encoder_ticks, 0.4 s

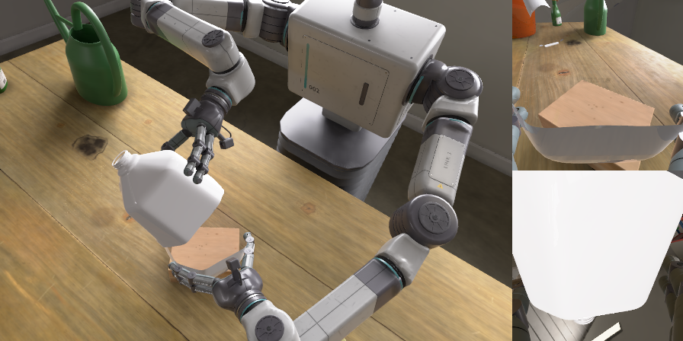R joints 113 44 -82 118 -145 69 -163, 679 -70 290, 94 17 -31, 2 84 54, 126, tips 0 -75 146, 12 74 147, -12 74 147. L joints 84 20 -78 38 -34 90 168, 685 34 112, -35 -88 -31, -93 37 0, 126, tips 0 84 141, 12 -84 141, -12 -80 142. Torso joints 160. Camera 970 293 797, -57 -36 -74, -61 79 8
3329,2550,1113,3385,401,2833,188,126,0,-75,146,12,74,147,-12,74,147,3007,2275,1166,2481,1657,3078,3957,126,0,84,141,12,-84,141,-12,-80,142,160

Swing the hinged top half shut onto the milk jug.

3446,2428,991,3381,390,2961,230,126,0,-75,146,12,74,147,-12,74,147,3009,2278,1167,2489,1656,3075,3961,126,0,78,144,12,-78,144,-12,-75,145,158
